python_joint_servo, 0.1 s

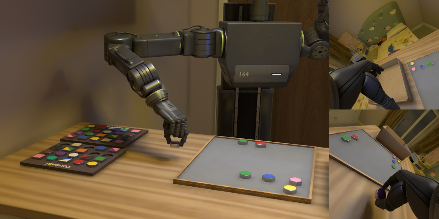R joints 86 79 -97 101 111 -49 -42, 482 -334 56, 0 0 -100, 59 81 0, 15, tips 13 20 105, 13 58 106, 5 37 56, -8 35 50, -18 34 46. L joints 146 24 -116 95 106 -71 65, 510 55 373, 0 0 -100, -100 0 0, 81, tips 13 10 103, 18 -89 104, 3 -90 105, -11 -90 102, -24 -88 86. Torso joints 619. Base. Camera 1631 -426 415, -97 5 -23, 5 100 1
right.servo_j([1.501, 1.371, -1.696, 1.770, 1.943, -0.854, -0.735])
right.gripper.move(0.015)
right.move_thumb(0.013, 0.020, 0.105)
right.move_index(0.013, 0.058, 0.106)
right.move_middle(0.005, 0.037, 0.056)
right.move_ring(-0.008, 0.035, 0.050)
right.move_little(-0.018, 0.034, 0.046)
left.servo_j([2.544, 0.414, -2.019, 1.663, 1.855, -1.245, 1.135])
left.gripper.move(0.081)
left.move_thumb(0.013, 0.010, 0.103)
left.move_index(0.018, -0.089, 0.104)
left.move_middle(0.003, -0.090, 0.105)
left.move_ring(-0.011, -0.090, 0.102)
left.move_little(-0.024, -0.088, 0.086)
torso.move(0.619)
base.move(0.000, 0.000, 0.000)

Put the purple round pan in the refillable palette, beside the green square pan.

right.servo_j([1.472, 1.435, -1.661, 1.629, 2.048, -0.928, -0.917])
right.gripper.move(0.000)
right.move_thumb(0.013, 0.027, 0.104)
right.move_index(0.014, 0.052, 0.105)
right.move_ring(-0.008, 0.035, 0.049)
right.move_little(-0.017, 0.034, 0.046)
